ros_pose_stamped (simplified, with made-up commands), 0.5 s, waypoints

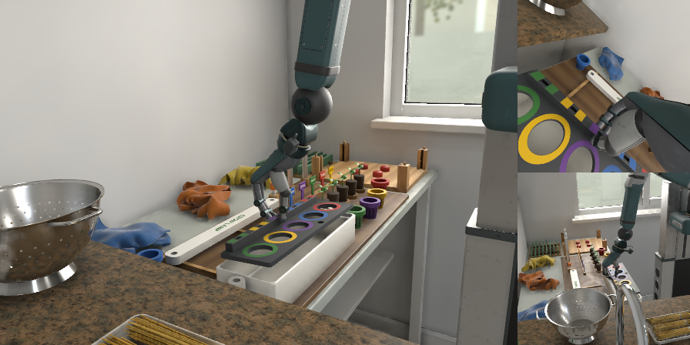R 90 -465 121, 1 18 -98, 1 -98 -18, 11, tips 15 33 124, 21 58 125, 4 59 125. Base. Camera 768 -33 427, -79 -55 -26, -56 83 -4
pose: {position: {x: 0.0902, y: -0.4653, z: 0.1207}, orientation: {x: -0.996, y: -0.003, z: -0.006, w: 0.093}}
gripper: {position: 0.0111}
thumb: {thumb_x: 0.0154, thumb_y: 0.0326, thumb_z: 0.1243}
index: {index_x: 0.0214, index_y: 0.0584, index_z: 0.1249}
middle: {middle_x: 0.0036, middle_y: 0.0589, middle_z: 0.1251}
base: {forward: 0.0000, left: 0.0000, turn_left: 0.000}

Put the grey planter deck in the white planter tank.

pose: {position: {x: 0.0894, y: -0.4667, z: 0.1104}, orientation: {x: -0.995, y: -0.004, z: -0.007, w: 0.097}}
gripper: {position: 0.0000}
thumb: {thumb_x: 0.0171, thumb_y: 0.0500, thumb_z: 0.1184}
index: {index_x: 0.0207, index_y: 0.0488, index_z: 0.1213}
middle: {middle_x: 0.0040, middle_y: 0.0535, middle_z: 0.1227}
base: {forward: 0.0000, left: 0.0000, turn_left: -0.001}
